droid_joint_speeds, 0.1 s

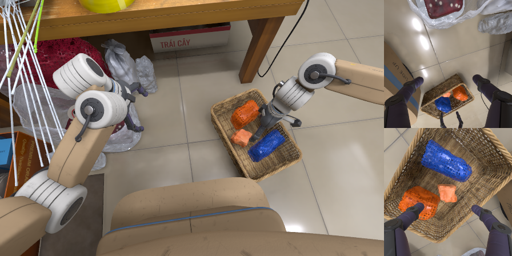R joints 73 41 -78 88 -67 -27 -16, 415 -281 199, 1 7 -100, -80 60 3, 90, tips 0 -54 146, 0 53 147. L joints 46 -1 -36 99 62 -111 145, 475 108 322, 14 -26 -96, 96 -21 20, 94, tips 0 55 146, 0 -55 147. Torso joints 16. Camera 199 -9 845, 35 -5 -93, -14 -99 0

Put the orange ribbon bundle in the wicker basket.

[0.47, 0.16, -0.24, 0.51, -0.30, 0.24, 0.57, 0.28, 0.000, 0.000, 0.000, 0.000, 0.000, 0.000, -0.02, -0.02, 0.02, -0.03, 0.01, 0.03, -0.04, 0.26, 0.000, 0.000, 0.000, 0.000, 0.000, 0.000, 0.007]
